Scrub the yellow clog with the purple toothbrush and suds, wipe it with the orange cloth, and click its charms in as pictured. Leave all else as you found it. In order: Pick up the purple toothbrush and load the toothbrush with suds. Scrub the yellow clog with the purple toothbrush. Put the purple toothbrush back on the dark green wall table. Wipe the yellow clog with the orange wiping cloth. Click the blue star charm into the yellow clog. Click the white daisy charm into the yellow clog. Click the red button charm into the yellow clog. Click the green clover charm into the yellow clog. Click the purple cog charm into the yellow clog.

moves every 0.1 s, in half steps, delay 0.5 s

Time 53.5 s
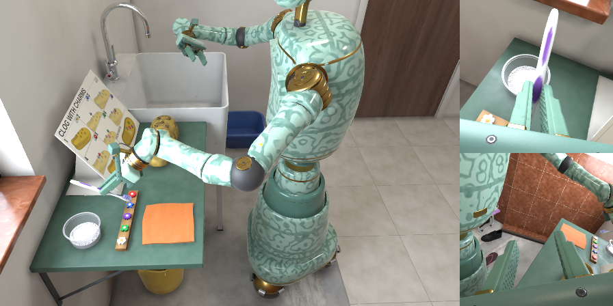C540 R471664581539523411427448455044e514671656 L408698437427562471470509595011e512659418

L426514452488482545500
L456540470492490529500
L485562491
L498564498500500504500
L502558500
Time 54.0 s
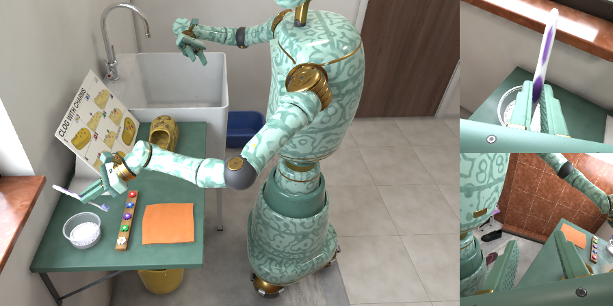C540 R471664581539523411427448455044e514671656 L394698429417540460459505591011e507663424

L502540502
L500522502
L497508508500498500500
L495500516
L500498504
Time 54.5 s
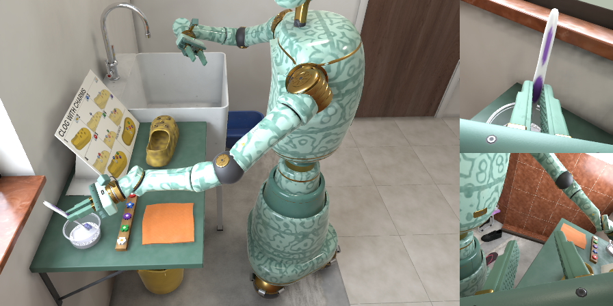C540 R471664581539523411427448455044e514671656 L385711423414522454453501588011e500673439

L507498487
L512500477
L512498479
L502498498
L495498512
